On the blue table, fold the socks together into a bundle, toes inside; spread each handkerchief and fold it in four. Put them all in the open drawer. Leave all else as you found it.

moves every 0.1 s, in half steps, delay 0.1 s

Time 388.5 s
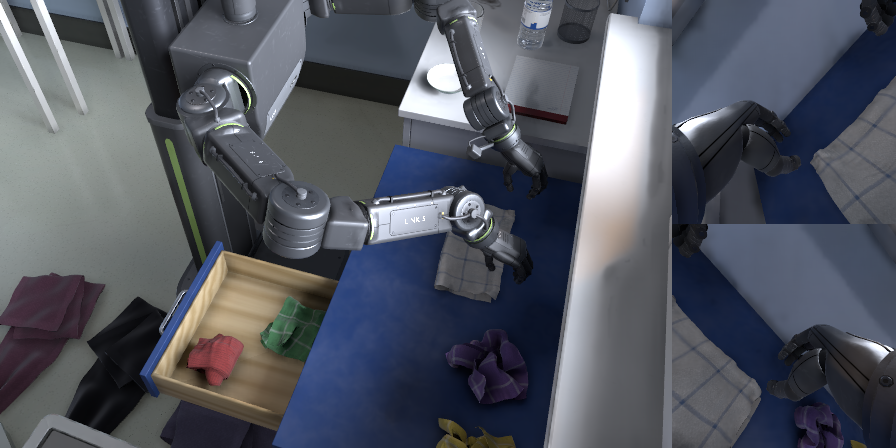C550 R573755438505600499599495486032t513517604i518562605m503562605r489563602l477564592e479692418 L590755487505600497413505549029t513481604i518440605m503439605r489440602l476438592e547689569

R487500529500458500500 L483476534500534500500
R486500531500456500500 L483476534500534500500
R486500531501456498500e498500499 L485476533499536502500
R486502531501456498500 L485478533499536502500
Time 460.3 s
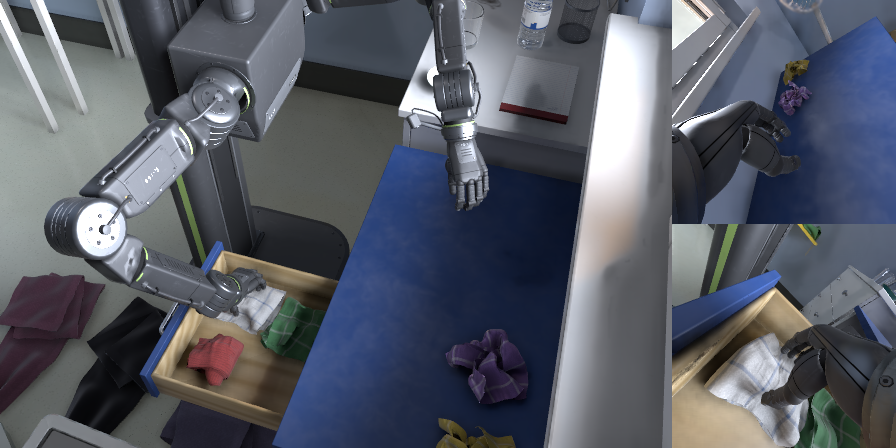C550 R442795451501600505533495594060t512503605i518575605m504576605r490570602l476572592e398690416 L551734464501600495478505597029t513481604i518440605m503439605r489440602l476438592e543675562

R506428483501502498500
R510428480
R515430476501504498500m500501500l500503499
R518432474500506500500
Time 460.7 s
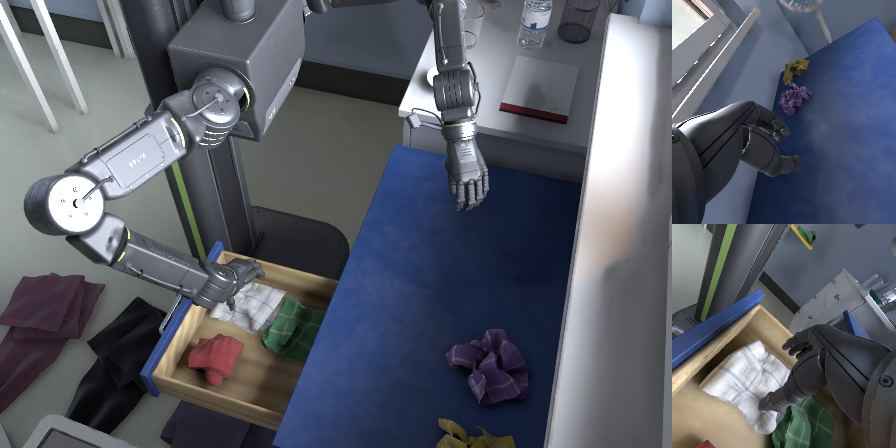C550 R443783448502600505534495594073t512496605i518582606m504583605r490583602l477581589e391683422 L551734464501600495478505597029t513481604i518440605m503439605r489440602l476438592e543675562

R525436471500510500500
R530438467500512500500
R529448468500512500500
R526458474500510500500
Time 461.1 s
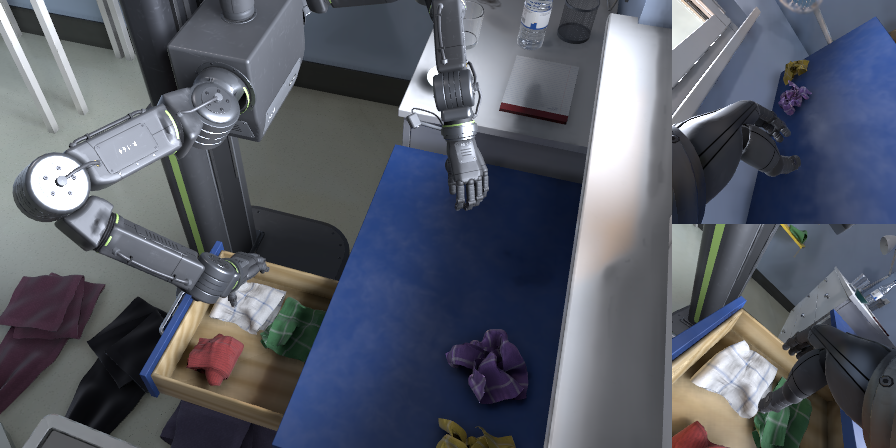C550 R446773444502600505538495592074t512496605i518582605m504583606r490583602l477582589e387679426 L551734464501600495478505597029t513481604i518440605m503439605r489440602l476438592e543675562

R519472481
R511484490500504500500
hold
hold
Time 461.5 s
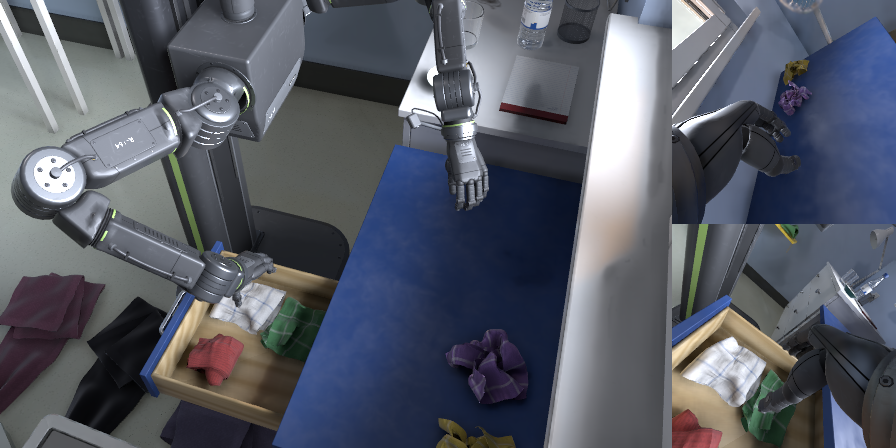C550 R450767440502600505542495591074t512496605i518582605m504583606r490583602l477582589e386678427 L551734464501600495478505597029t513481604i518440605m503439605r489440602l476438592e543675562

hold
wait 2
R513486490500504500500t500505500i500495500m500495500r500494500l500495502
R530470474500510500500t500511500i500489500m500489500r500488500l500490503
R552452454498518499500t500511500i500489500m500489500r500488500l500489502
